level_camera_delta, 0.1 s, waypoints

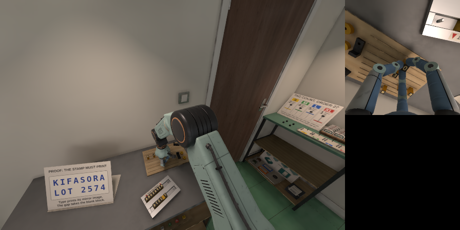R -55 668 494, 7 100 2, -92 7 -38, 11, tips 0 -6 145, 15 8 146, -16 8 146. Base. Camera 726, 0 52 85, 100 0 0

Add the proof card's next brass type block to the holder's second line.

R510490460499490502489t500508496i487493494m513494494 B500500500
